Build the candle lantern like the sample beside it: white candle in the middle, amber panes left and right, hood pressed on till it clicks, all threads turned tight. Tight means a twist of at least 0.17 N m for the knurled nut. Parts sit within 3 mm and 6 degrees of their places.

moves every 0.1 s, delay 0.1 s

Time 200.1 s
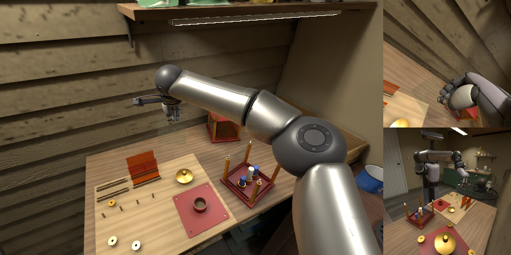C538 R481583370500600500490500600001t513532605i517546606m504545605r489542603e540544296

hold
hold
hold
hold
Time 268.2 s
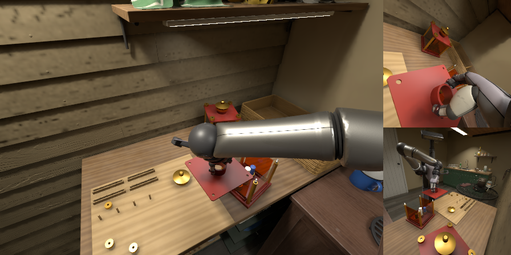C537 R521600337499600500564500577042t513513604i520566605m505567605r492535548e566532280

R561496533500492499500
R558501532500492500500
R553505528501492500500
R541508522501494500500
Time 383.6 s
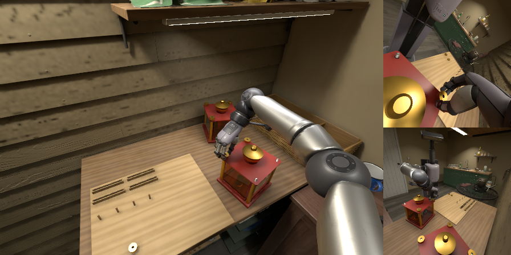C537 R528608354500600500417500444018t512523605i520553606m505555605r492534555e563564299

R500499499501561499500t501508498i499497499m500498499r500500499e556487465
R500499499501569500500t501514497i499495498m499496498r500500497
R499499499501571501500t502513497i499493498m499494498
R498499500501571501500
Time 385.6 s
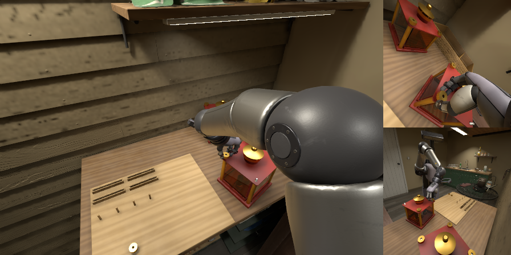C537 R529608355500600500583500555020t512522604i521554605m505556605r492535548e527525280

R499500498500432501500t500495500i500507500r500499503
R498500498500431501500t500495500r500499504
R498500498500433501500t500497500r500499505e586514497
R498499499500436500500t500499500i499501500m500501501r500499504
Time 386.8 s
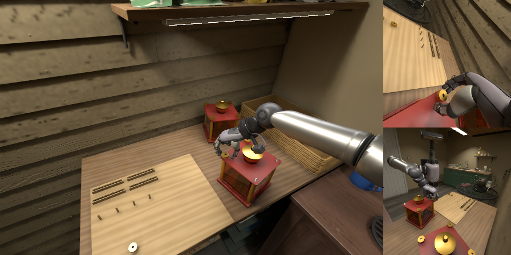C537 R529608355502600499407502536032t512517604i520561605m505561606r492534555e584555282

R498499499501428502500e452523541
R498499499500430501500t500503500i500497500m500497500
R498499499500448501500t500505500i500495500m500494500
R498498498500471500500t500505500i500495500
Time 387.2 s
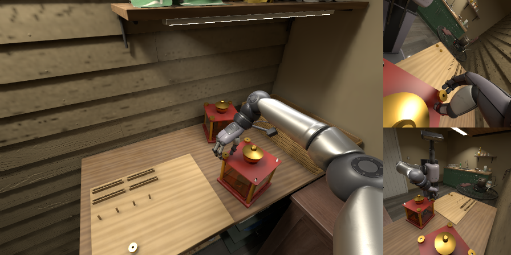C537 R528608355500600500410500457029t512518605i520560605m505560606r492534555e570563295

R500498498t500505500i500495500m500494500
R501499498500498499500t500504500i500495500m500494500
R500499499t500499500i500495500m500494500
Ri500494500m500499499
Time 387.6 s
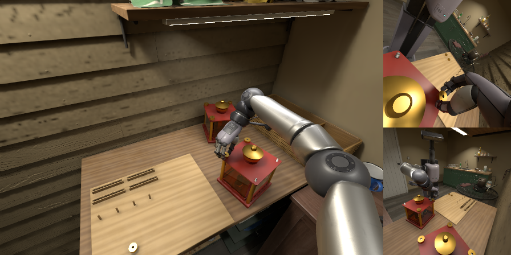C537 R528608355500600500418500443019t512522605i520554606m505554607r492534555e563564299

Rt501504499i500498499m500497498
Rt501510498i499497498m500495497r500500499
Rt501515496i499495497m500492497r500500497
Rt501509498i499495499m500494498
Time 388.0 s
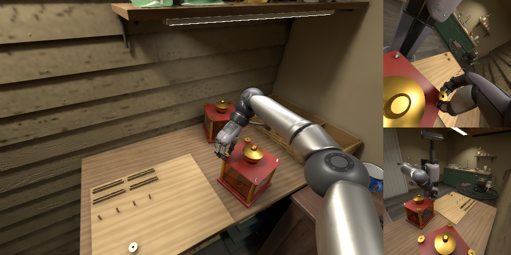C537 R528608354500600500418500443017t513524604i520553605m505553606r492534554e563564299

R499499499500509500500t500508498
R499499499501530499500r500500498
R499499499501551499500r500500498
R499499499501565500500t500509498i499495498m500493497r500500498e556486463
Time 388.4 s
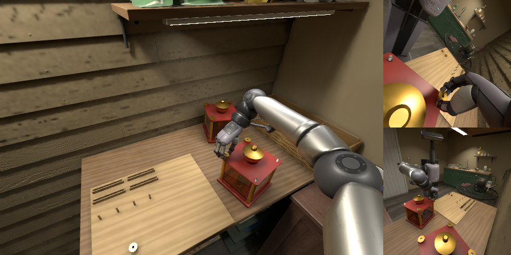C537 R528608355502600501406502467017t513524604i520553606m505553606r492534551e570562295

R499499500500570501500t501511497i499494498m500492497r500500498
R499499500500571501500t501512497r500500498
R499499500501569501500r500501498
R498499499501566501500
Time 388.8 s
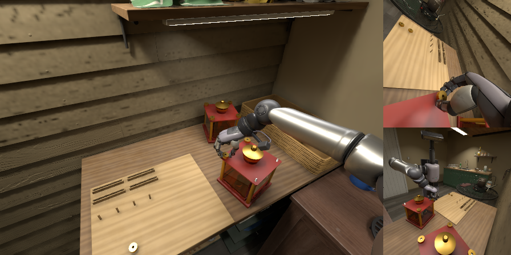C537 R528608355502600499411502545016t512524604i520552605m506553606r492534549e584555282

R497500499501562501500
R497500499501560501500m499492497r499501499
R498500500500559500500
R500500499500561500500e409433491
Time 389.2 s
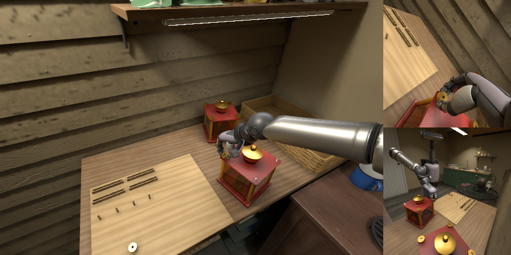C537 R527608355500600499462501592016t511523604i520551605m505553605r491536547e573534276

R501500500500565499500t504513497i500496499
R501499500501569499500e398469497
R501499500501571499500
R500499499501572499500
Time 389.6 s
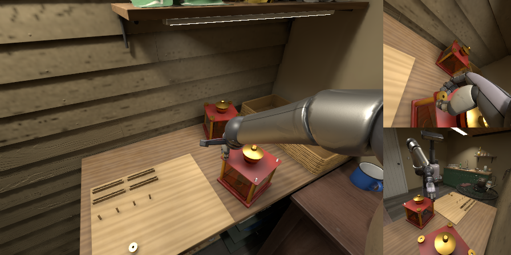C537 R529608355499600499536501593016t513524605i521552605m505553606r491536547e541521275

R500500499501571499500e444516517
R499500499500558499500t500507498i499498499m500496498
R498500498500536499500t499500500i500501500m500501500
R499500498500503499500t500499500i500502500m500502500
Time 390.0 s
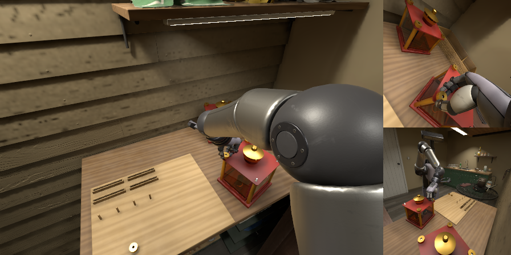C537 R529608355499600500586501552017t512523605i520552605m505553606r491536547e528524279

R499500498500470500500t501497500i500503500m500503500
R499499498500446500500t501496500i500504500m500503500e534482483
R499499498500433501500t500494500i500507500m500506500r500499502
R499499498500431501500t500496500i500506500r500499504
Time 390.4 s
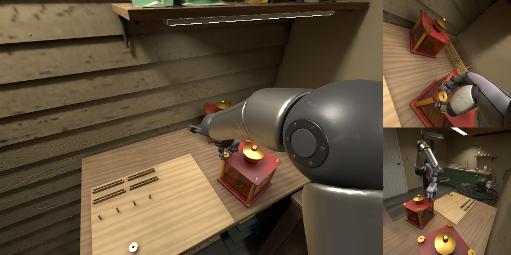C537 R529608355500600499557501582026t513519605i521557605m505558606r491536548e534521276

R498500499500432501500t500498500r501498505
R497500499500435501500r501499505e596525501
R497500500500438501500r500499504
R500499500501441500500t500501500r500500503e598566507
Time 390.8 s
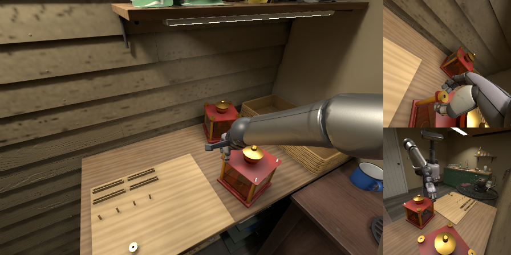C537 R527609354500600498483502599032t513517605i520561605m505561606r492534554e563527276

R502498501501443500500
R503498500501442500500
R503498500500440501500
R501499499500435501500
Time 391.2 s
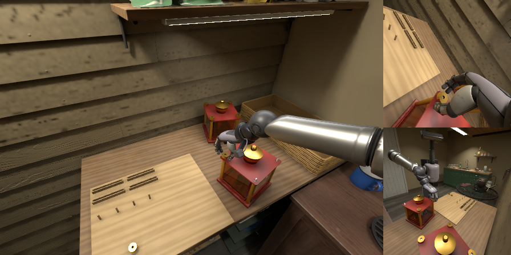C537 R528608355501600499426502567031t513518605i520561605m505561606r492534555e583549279

R500499499500431501500
R499499499501429502500
R498498499501428502500
R498499499500429502500
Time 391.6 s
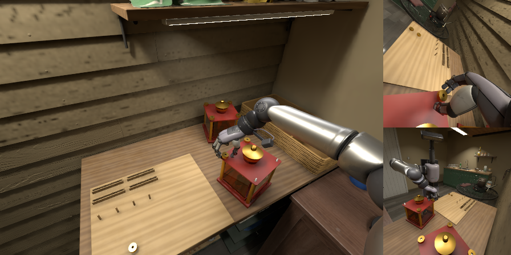C537 R528608355501600500400501504031t513518605i520561605m505561606r492534555e580558287

R498498499500439501500t500506500i499495500m500494500
R498499498500461500500
Rt500506500i500495500m500494500
R500498498500496499500t500505500i500495500m500494500
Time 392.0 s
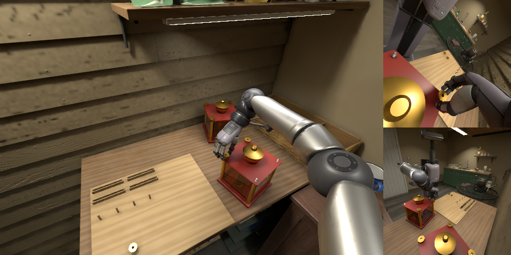C537 R528608354500600500418500443021t513522605i520556605m505556606r492534555e563564299

R500499499500511499500t500500499i500495500m500494500e512502495
R499499500500533499500i500495500m500499499
R500499500501553499500t500505499i500499500m500497499
R501498499501566500500t501511498i499498499m500496498r500500499
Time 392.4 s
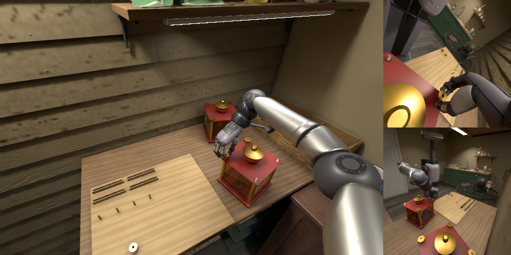C537 R528609355502600500405501468019t513522604i521553606m505554606r492534555e571563295

R500499499501570500500t501514497i498495498m500493497r500500497
R499499499501571501500t501513496i498492497m500491496
R498499499501570501500
R498499499501566501500r500500498e505458472
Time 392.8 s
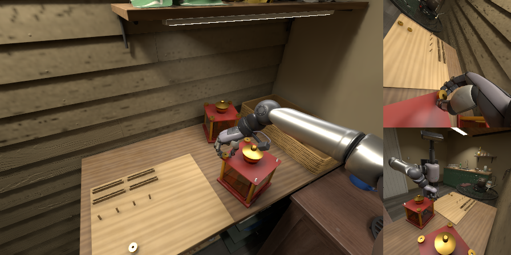C537 R528609355502600499412502547016t512525604i520554605m505553605r492534552e584554282

R497499499501562501500r500500498
R497499499501559501500r500500498e456433485
R498499499501559501500
R499499499500562500500t504514496i499495498m500493497r500500498
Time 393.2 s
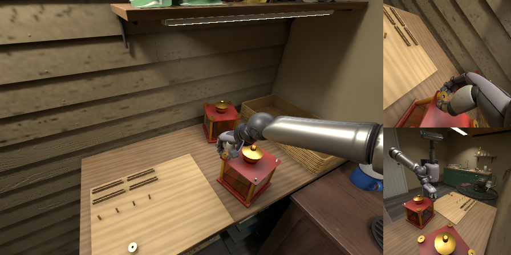C537 R527609355501600499463501593016t510524604i520552605m505553605r492534550e572534276

R500499499500566500500e393448493
R501498499501569499500
R500498499501571499500t505513497i499495499m500491497r500501498
R500499500501572498500e430507511
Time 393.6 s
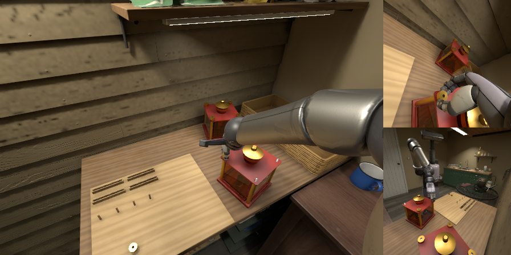C537 R529608355499600499538501593016t512525604i520554605m505553605r492534548e540520275

R499499500501571499500
R498499499501557499500
R498499499500534499500t502515496m499494497r500501500
hold
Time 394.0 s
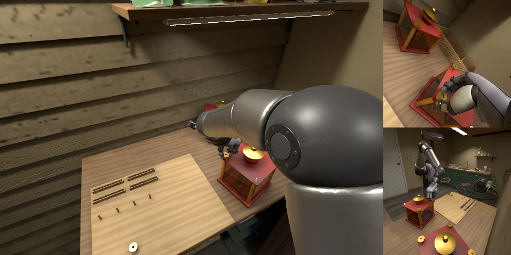C537 R529608355500600500588500548016t513524605i520553605m505552606r492535547e525526280

R498499499500504500500
Rt502512497
R499499499t502510498i499496499m500495498
Rt502507498i499497499m500496498
R499499499500499500500t500502500i500499500m500499500
R499499499500494500500t500499500i500501500m500501500
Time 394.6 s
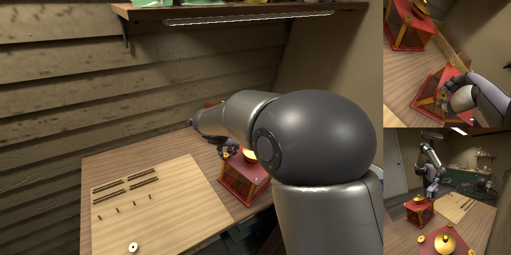C537 R528608355500600500590500545017t512524605i520554605m504553606r492536547e524526281

R500499500500474500500t500498500i500502500m500502500e516490492
R500499500500453500500t500497500i500503500m500503500
R500500499500437501500t500496500i500504500m500505500
R499500498500432501500t500494500i500505500m500506500r500499504e559488487
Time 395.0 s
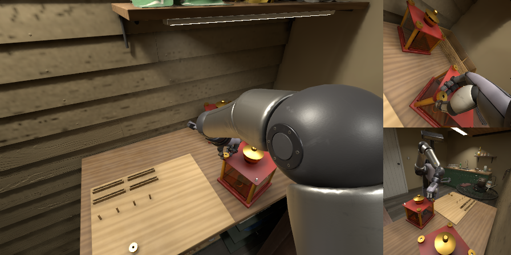C537 R529608355500600500577500564022t512522605i520556605m504556606r492536547e529523278

R499500498500432501500t500495499m501504499
R498500499500434501500t500498500r500499505
R498499499500437500500r500499504
R498499500500440500500r500499504e602559506
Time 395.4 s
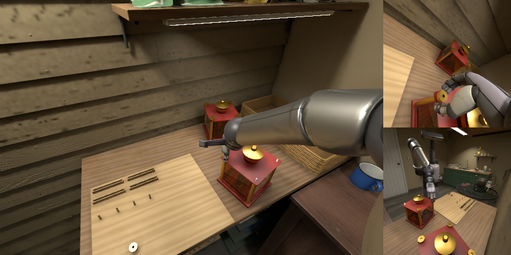C537 R528609355500600499509501600032t512516604i520561606m505561605r492535551e551522275

R500499500501442500500
R503498501501442501500
R504498500501441501500
R502498499500437501500
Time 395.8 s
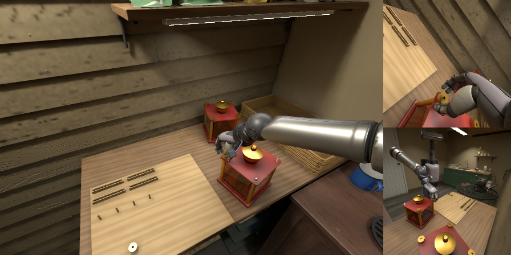C537 R527609355501600499437501578031t512517605i520561606m505561605r492534555e583548279

R500499499500433501500
R499499499500430501500
R498499500501429501500
R498499499501428501500e450524541
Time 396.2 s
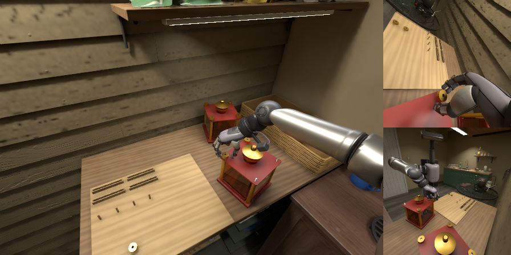C537 R528609355501600499403502523031t512517605i520561606m505561605r492534555e581558286

R498499499500432501500t500506500i500495500m500496500
R499499498499452501500i500494500m500495500
Rt500507500i500494500
Rt500506500i500494500m500495500
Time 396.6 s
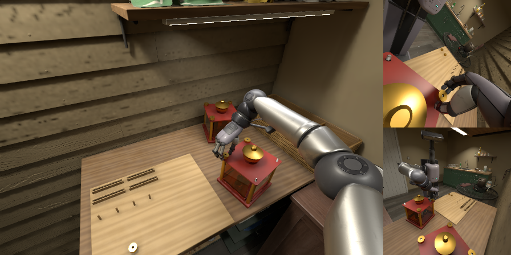C537 R528609355500600500414500449024t512521605i520557606m505558605r492534555e565565298

R500498498501503499500t500500499i500494499m500495500
R499499499501521499500i499498499m500495500
R499499500501541499500t501507498i499497499m500499499
R500499499500556500500t501513497i499496499m500498498r500500498
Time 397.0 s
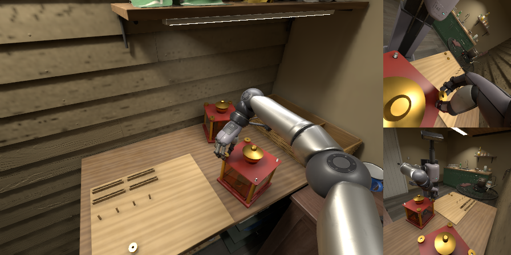C537 R528609355500600500414501448019t512522605i521553605m505554606r492534555e565564298

R500499499500562500500t502517496i499493498m500496498
R499499499500564500500i498492498m500495498r500500497
R498499499501563500500t502513497m500494498e532478465
R498499499501562501500r500500498
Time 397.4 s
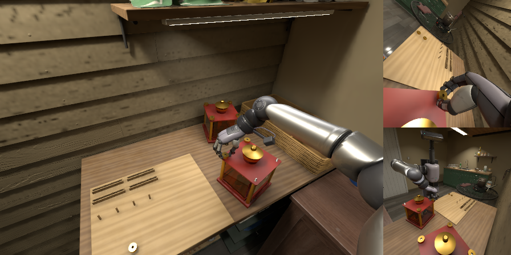C537 R528609355502600499401502513016t512526604i521554606m505555605r492534553e580559287

R498499500501561501500i498491497r500500498
R497499500501560501500
R496500500500559501500t504513496r500500498e453428485
R497500500500559501500e424421488
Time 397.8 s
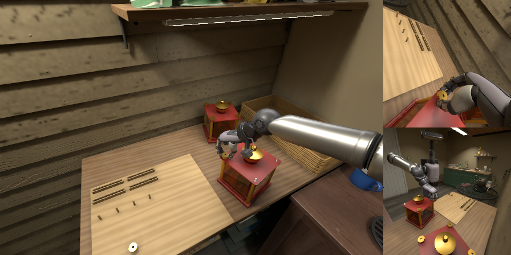C537 R528609355502600499433502574016t511525605i520553605m505554605r492534551e583547279

R499499500500560500500t506515496i499494499r500500498
R501498500501549500500
R501498500502531499500
Rt507514496i499494498r500501499
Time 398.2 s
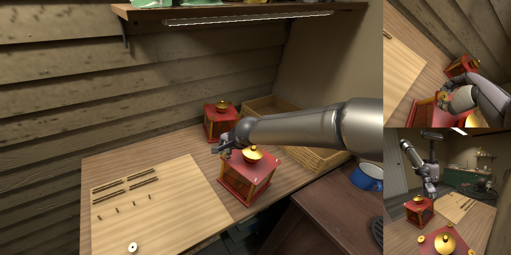C537 R528609355500600499492501600016t509525604i520552606m505555605r492534549e556523275

hold
R500499500500501500500
hold
Rt505510497i498495498m499496498r500501499
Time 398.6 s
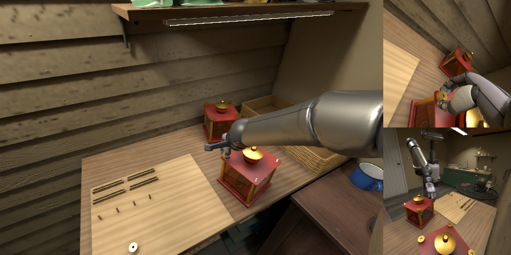C537 R528609355500600500504500600016t510525605i521553606m506554605r492535548e549521274

Rt501503500i499498500m500499500r500501500
R499500500500495500500t500499500i500501500m500501500r500499500
R498500500499478500500t500498500i500502500m501503500r500499501
R498500500499460500500t501497500i500503500m500504500
R498500500499447500500t501496500i500505500m500505500e598564509
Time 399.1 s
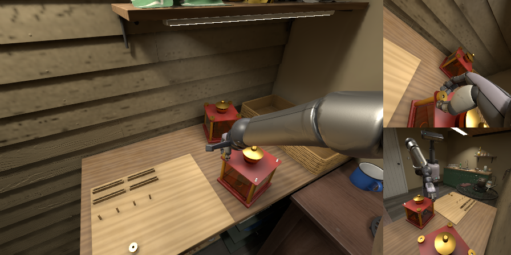C537 R528609355500600499491501600020t510523605i521555606m506557605r492534548e561525276

R502499500500443501500t502494500i500507500m500505500r500500503
R503498500501441501500t502496500m500503500r500499505
R503497500501439501500i499503500m500501500
R501498499501437501500r500500504
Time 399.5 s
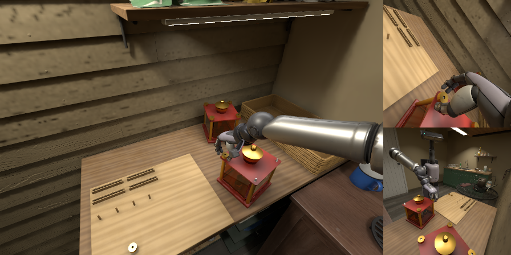C537 R528609355501600498432502574031t512517605i521561606m506561605r492534552e583549279

R500498499501436501500r500500503
R499499499501435501500i500499500
R498499499500434501500t500502500i500498500m500499500
R498499499500447501500t500506500i500493500m500491500e464518531
